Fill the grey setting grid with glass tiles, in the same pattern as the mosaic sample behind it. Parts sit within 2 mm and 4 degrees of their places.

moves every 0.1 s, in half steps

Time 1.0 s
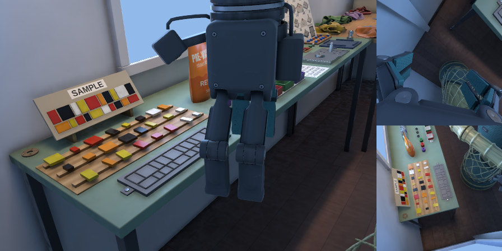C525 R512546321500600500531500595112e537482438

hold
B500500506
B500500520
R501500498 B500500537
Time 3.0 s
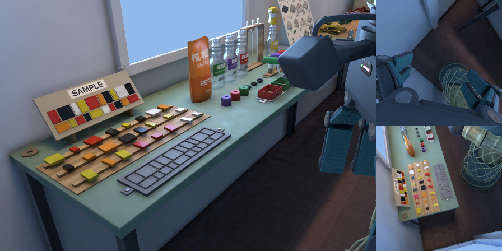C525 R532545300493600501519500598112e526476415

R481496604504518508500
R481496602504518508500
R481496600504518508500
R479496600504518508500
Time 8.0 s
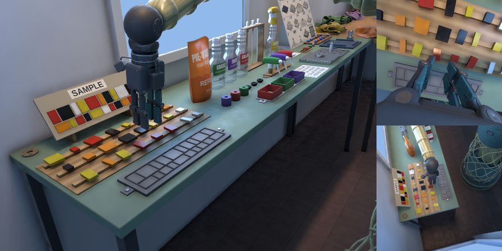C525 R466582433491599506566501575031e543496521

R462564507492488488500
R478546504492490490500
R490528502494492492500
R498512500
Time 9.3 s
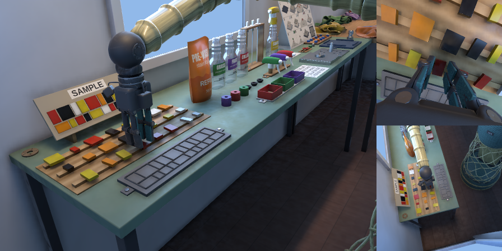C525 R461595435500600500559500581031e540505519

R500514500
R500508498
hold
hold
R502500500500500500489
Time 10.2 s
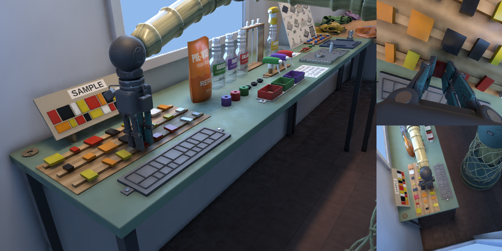C525 R461596435500600500559500581025e539506519

R500486492
R500474480500502500500
R503468456
R503472434500502500500
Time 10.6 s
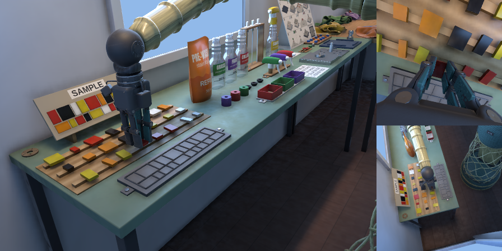C525 R461591428500600500560500580025e538503517

R503482422500504500500e473494456
R505492420e471500452
R505500420500502500500e471502450
R503504420
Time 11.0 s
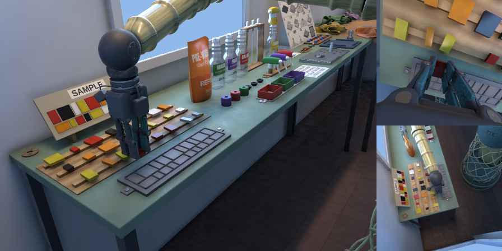C525 R462590411500600500561500579025e532502506

R503510424500502500500
R503516432500504500500
R503518454
R502516476498502502500
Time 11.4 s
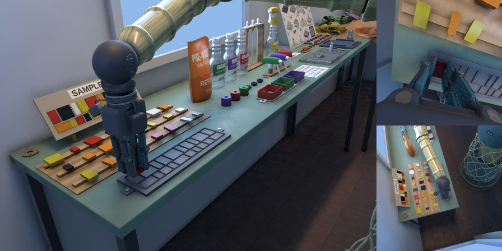C525 R462593398500600501563500578025e526504495

R500508492
hold
hold
hold
hold
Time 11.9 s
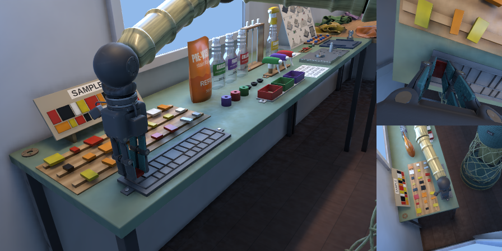C525 R462594398499600500563501578025e526504495

R500498502
hold
hold
R502500500
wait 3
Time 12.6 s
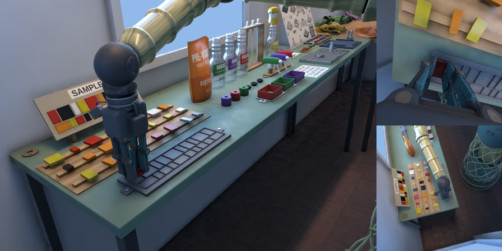C525 R462594398499600500563501578025e526504495

R500506498
R500514498
R502516500
R500510500502502500510
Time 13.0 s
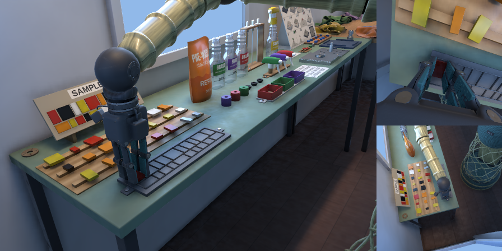C525 R462596398499600500563500577025e526505495

R500504500502502500505
R500500498500500500500
hold
R500500502
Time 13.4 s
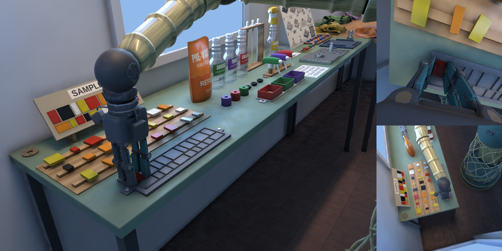C525 R462597398500600500564500577030e526505494

R498490510
R494478522500502500517
R487472548
R481476570500502500500
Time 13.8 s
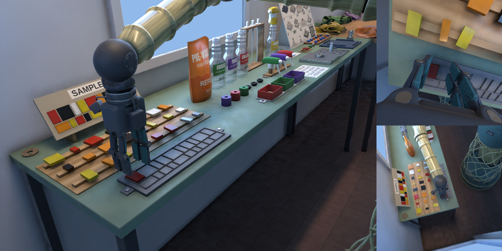C525 R460592406499600500564500576047e528504498

R477482580
R477488580500502500500
R477492580
R477494584500502500500
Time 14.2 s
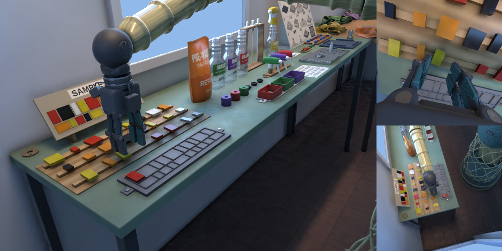C525 R455590423499600500565500576047e533503508

R477498586
R479502584502502500500
R479506574502504500500e520512532
R481510566
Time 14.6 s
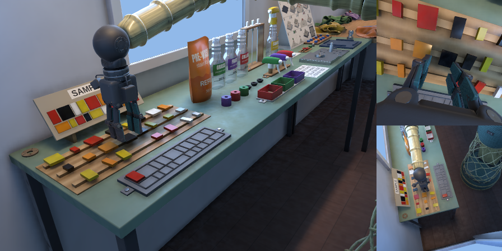C525 R451591441500600500567500574047e538504517

R487514546
R496514522500502500500
R500508506
hold
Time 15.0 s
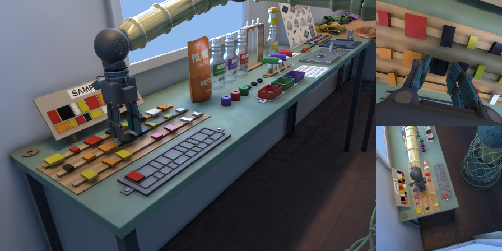C525 R449593446500600500568500574047e540506520

hold
hold
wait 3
R500506498
R500512498500498500500
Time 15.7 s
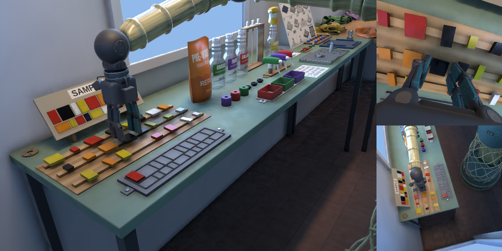C525 R449594446500600500567500574047e540506519

R500516498
R500514500
R500508500
hold
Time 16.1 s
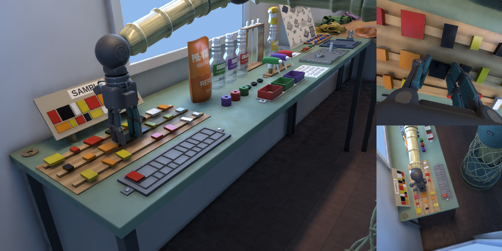C525 R449596446500600500567500574047e539508519

R500498498500500500489
hold
hold
hold
R502496498
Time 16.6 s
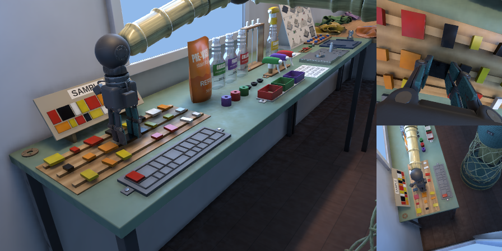C525 R449596446500600500567500574039e539508519

R504486490
R510474478500498500500
R523468452
R535472426502498500500
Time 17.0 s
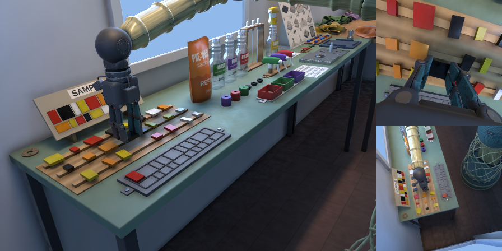C525 R453591438499600500566500575040e539505518

R541484411502498500500
R541492407500498500500
R543500409498498498500
R543504409498498498500e477502462
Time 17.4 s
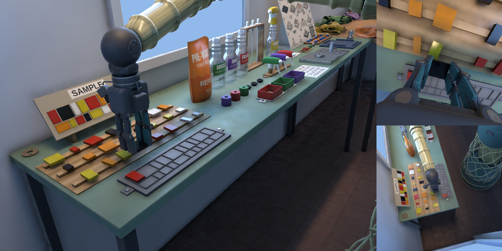C525 R462590418500600500565500576040e534501510

R539512419500498500500e477508462
R533516430500498500500
R521516454498498500500
R510512476
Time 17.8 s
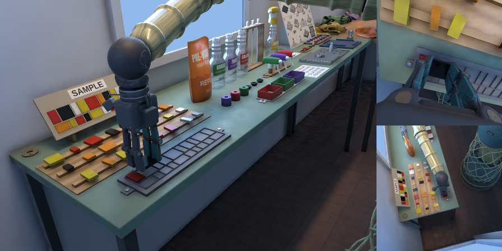C525 R468593405500600500564500577040e530503503

R504508490500498500500
hold
hold
hold
hold
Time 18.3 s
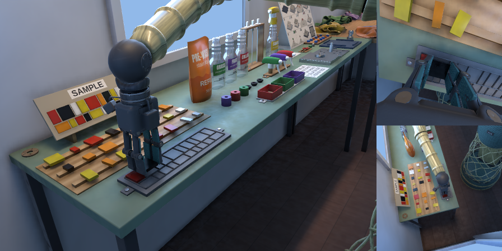C525 R468594405500600500563500577040e529503502

R500500502
hold
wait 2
R500502500
R500506500
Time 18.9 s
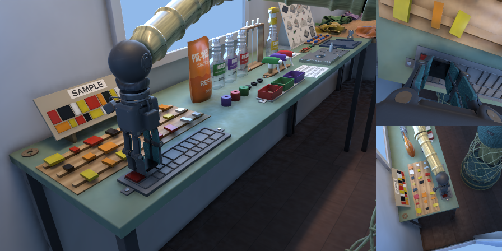C525 R468594405500600500563500577040e530503502

R500510500
R502508500500500500510
R502504500500500500505
hold
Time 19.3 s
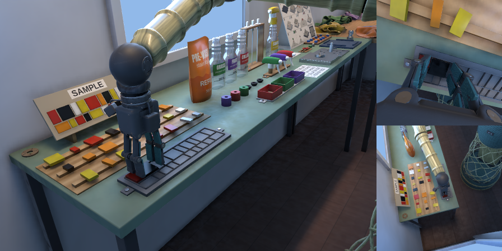C525 R468596405500600500563500577046e529504502

hold
R500498500
R504490510500498500500
R510480526500496500479
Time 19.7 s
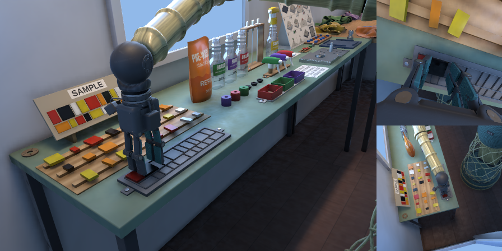C525 R469594407500600501563500578041e530504503

R519476556500496500500
R527478580500496500500
R531484592500496500500
R533490594500494498500
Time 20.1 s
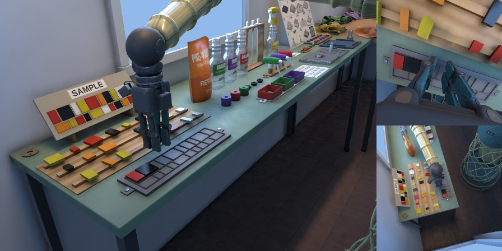C525 R475591424499600500560500580024e539501517

R533492596500494498500
R535492600500496500500e565506579
R537496603500496500500e569508577
R535500600500496498500e571508573
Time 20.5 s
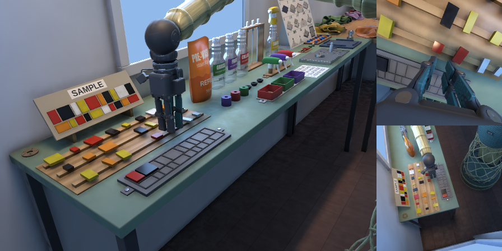C525 R482589446499600500557501582024e554501535

R533502598500496498500e569508565
R533504594502494500500e571512563
R529508584502494500500
R525512572
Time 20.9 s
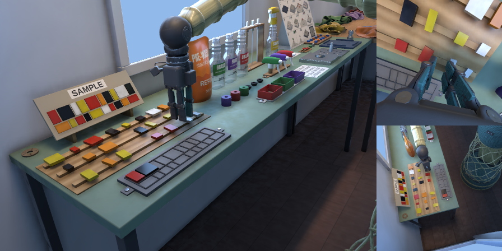C525 R489591466499600500554501584024e569504548

R515512548500496498500
R510512524500496500500
R504508508502498500500
hold
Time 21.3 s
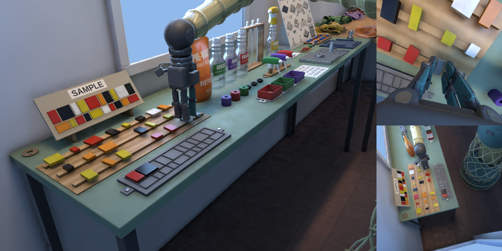C525 R491593471500600500552500585024e574505552

hold
hold
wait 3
R500504498500502500500
R502512500500506500500
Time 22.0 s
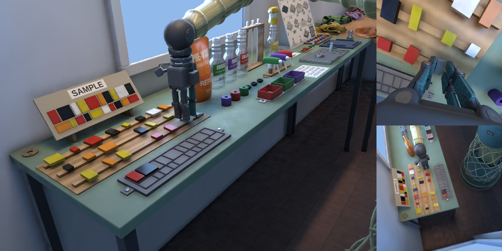C525 R491593471500600500553500585024e574505552

R502516500
R502514500
R500508500
hold
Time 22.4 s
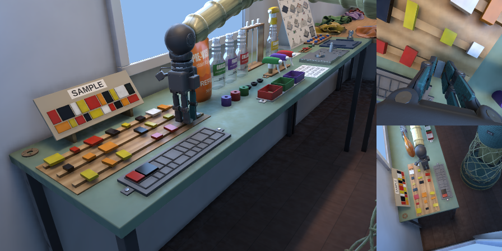C525 R491596471500600500554500584024e574506552

hold
R500498500500500500489
hold
hold
